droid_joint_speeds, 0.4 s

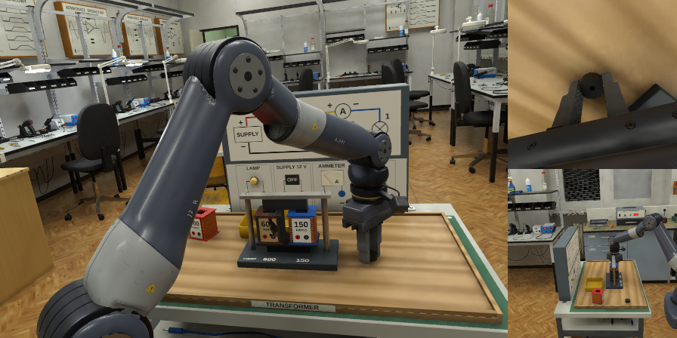R joints 32 44 70 0 66 -93, 510 -277 890, 0 0 -100, -88 48 0, 27. Torso joints 440. Camera -216 -352 1294, 88 38 -27, 37 -92 -10

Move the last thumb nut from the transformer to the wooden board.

[0.00, 0.01, 0.01, 0.00, -0.02, 0.01, 0.61, 0.000]
